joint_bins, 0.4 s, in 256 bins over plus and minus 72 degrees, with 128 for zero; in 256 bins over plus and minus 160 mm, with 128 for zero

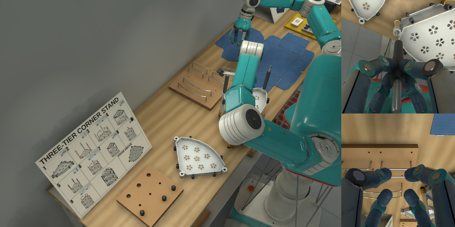R joints 68 80 -53 97 109 -85 -90, 475 -351 198, 6 30 -95, -56 80 22, 26, tips 0 -20 123, 20 0 123, 0 19 123, -20 0 123. L joints 123 56 -79 113 -53 89 49, 331 110 329, -1 -1 -100, 83 -55 0, 11, tips 0 12 123, 12 0 123, 0 -12 123, -12 0 123. Torso joints 401. Camera 207 987 1268, 27 -57 -77, -91 -42 0

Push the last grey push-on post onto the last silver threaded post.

128 128 128 128 128 128 128 52 128 128 128 128 128 128 128 128 128 128 128 128 126 129 126 132 126 124 136 0 128 128 128 128 128 127 128 128 128 128 128 128 128
